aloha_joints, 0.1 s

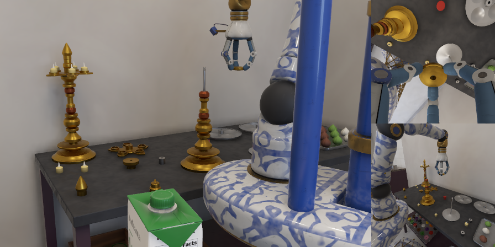R joints 99 28 79 89 -28 85 89, 373 -289 318, 0 -1 -100, -30 -95 0, 37, tips 0 -26 145, 22 13 145, -24 13 146. Torso joints 448. Base. Camera -339 850 443, 62 -75 -24, -77 -64 0
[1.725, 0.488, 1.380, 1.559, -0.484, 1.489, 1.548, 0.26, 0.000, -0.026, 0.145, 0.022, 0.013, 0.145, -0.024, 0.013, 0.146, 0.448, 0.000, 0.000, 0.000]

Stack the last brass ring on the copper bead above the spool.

[1.770, 0.408, 1.521, 1.569, -0.407, 1.556, 1.473, 0.16, 0.000, -0.018, 0.142, 0.012, 0.009, 0.141, -0.012, 0.006, 0.141, 0.448, 0.000, 0.000, 0.000]
